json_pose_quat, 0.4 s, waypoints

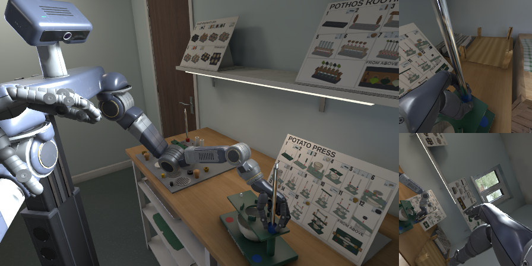R 320 -360 539, 67 23 -71, 36 73 58, 96, tips 15 -12 123, 21 106 124, 4 106 125, -13 107 122, -28 104 102. L 643 -10 132, -4 -46 -89, -100 8 0, 17, tips 16 -32 124, 25 -63 125, 6 -66 124, -10 -40 60, -21 -40 54. Base. Camera 569 -629 675, -19 91 -37, 98 18 -6
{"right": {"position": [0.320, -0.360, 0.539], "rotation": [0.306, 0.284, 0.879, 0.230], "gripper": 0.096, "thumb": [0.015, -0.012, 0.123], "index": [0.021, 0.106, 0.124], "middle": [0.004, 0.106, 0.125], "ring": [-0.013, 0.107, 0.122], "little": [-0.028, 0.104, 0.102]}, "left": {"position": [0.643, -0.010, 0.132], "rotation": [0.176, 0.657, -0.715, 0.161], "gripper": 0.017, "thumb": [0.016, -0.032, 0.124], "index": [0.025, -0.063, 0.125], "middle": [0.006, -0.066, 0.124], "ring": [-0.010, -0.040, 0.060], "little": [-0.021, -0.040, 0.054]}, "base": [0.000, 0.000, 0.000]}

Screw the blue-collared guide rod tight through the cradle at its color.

{"right": {"position": [0.321, -0.360, 0.539]}, "left": {"position": [0.644, -0.010, 0.132], "rotation": [0.199, 0.536, -0.810, 0.133], "gripper": 0.002, "thumb": [0.020, -0.069, 0.105], "index": [0.021, -0.042, 0.117], "middle": [0.005, -0.049, 0.117], "ring": [-0.010, -0.041, 0.057], "little": [-0.021, -0.040, 0.052]}}
